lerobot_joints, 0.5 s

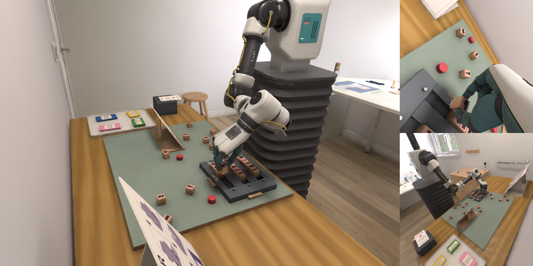R joints 10 20 92 -21 -101 60, 386 -461 89, -24 -8 -97, 29 -96 0, 9, tips 16 29 124, 15 62 125, 7 45 63, -10 42 56, -22 42 51. Torso joints 436. Base. Camera 1021 -719 534, -86 25 -44, 27 96 2
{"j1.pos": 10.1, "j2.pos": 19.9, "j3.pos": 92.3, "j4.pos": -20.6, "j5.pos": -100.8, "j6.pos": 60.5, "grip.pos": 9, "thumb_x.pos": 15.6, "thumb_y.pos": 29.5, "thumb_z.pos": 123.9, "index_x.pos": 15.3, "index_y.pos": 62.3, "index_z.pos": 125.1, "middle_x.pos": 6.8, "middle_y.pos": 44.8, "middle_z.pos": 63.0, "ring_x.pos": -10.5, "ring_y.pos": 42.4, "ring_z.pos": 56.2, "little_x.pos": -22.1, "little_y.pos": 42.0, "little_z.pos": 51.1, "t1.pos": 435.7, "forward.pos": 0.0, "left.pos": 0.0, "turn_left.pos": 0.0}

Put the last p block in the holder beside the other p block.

{"j1.pos": 11.7, "j2.pos": 17.3, "j3.pos": 87.1, "j4.pos": -23.6, "j5.pos": -102.4, "j6.pos": 66.8, "grip.pos": 0, "thumb_x.pos": 17.1, "thumb_y.pos": 43.0, "thumb_z.pos": 120.0, "index_x.pos": 17.3, "index_y.pos": 49.1, "index_z.pos": 121.0, "middle_x.pos": 6.8, "middle_y.pos": 44.3, "middle_z.pos": 63.6, "ring_x.pos": -10.2, "ring_y.pos": 42.3, "ring_z.pos": 56.2, "little_x.pos": -21.5, "little_y.pos": 41.7, "little_z.pos": 51.1, "t1.pos": 435.7, "forward.pos": 0.2, "left.pos": -0.1, "turn_left.pos": 0.0}
